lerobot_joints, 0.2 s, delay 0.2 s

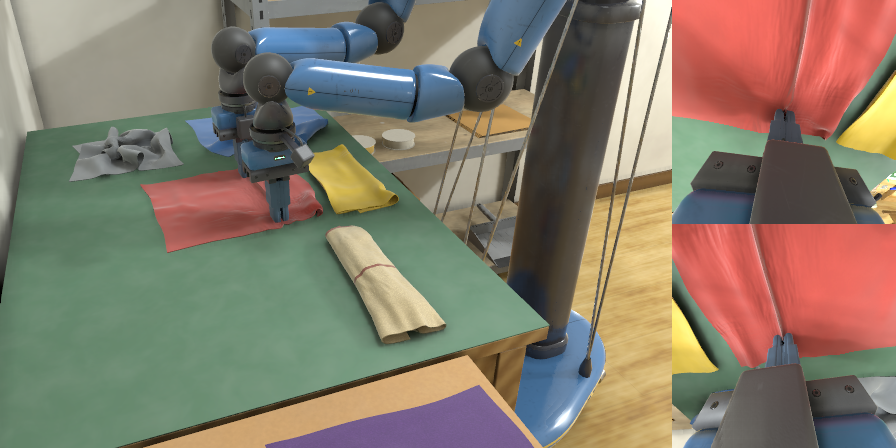R joints -15 21 78 0 -99 -78, 544 -93 813, -1 0 -100, 100 4 -1, 3. L joints -15 19 80 0 -100 -73, 535 91 814, -1 0 -100, -100 -3 1, 3. Torso joints 687. Base. Camera 767 962 1312, -31 -81 -50, -93 36 -2
{"right_j1.pos": -14.7, "right_j2.pos": 20.8, "right_j3.pos": 77.9, "right_j4.pos": 0.0, "right_j5.pos": -99.2, "right_j6.pos": -77.8, "right_grip.pos": 3, "left_j1.pos": -15.3, "left_j2.pos": 19.4, "left_j3.pos": 80.0, "left_j4.pos": 0.0, "left_j5.pos": -99.8, "left_j6.pos": -72.7, "left_grip.pos": 3, "t1.pos": 686.8, "forward.pos": 0.0, "left.pos": 0.0, "turn_left.pos": 0.0}

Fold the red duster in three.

{"right_j1.pos": -14.5, "right_j2.pos": 20.5, "right_j3.pos": 79.1, "right_j4.pos": 0.5, "right_j5.pos": -99.8, "right_j6.pos": -78.0, "right_grip.pos": 6, "left_j1.pos": -15.2, "left_j2.pos": 19.2, "left_j3.pos": 81.1, "left_j4.pos": 0.1, "left_j5.pos": -100.2, "left_j6.pos": -72.8, "left_grip.pos": 0, "t1.pos": 686.4, "forward.pos": 0.0, "left.pos": 0.0, "turn_left.pos": 0.0}
